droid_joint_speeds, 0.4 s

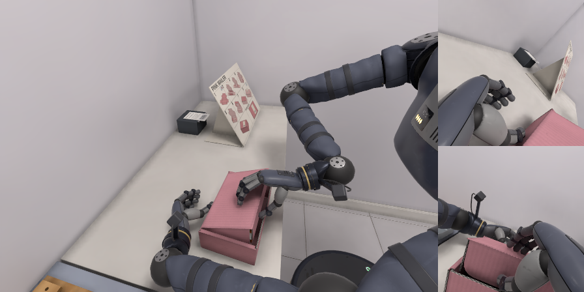R joints 67 10 -111 116 -13 -94 125, 449 99 108, 50 37 -78, 85 -7 52, 49, tips 14 15 124, 21 78 126, 4 78 125, -12 80 122, -28 81 109. L joints 48 20 -53 39 137 -66 -25, 598 62 53, -45 -86 -24, -88 47 0, 47, tips 15 -16 124, 21 -78 125, 4 -78 125, -12 -78 121, -28 -81 109. Torso joints 685. Base. Camera 413 461 543, 25 -79 -56, -96 -28 -4

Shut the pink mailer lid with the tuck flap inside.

[0.03, 0.06, 0.43, 0.01, 0.88, 0.18, -0.22, 0.65, 0.000, 0.000, 0.000, 0.000, 0.000, 0.000, 0.000, 0.000, 0.000, -0.002, -0.002, -0.002, 0.000, 0.000, 0.000, 0.00, 0.01, 0.00, 0.01, 0.00, 0.00, 0.01, 0.46, 0.000, 0.004, -0.001, 0.000, 0.000, 0.000, 0.000, 0.000, 0.000, 0.000, 0.000, 0.000, 0.000, 0.000, 0.000, -0.002, 0.000, 0.000, 0.000]
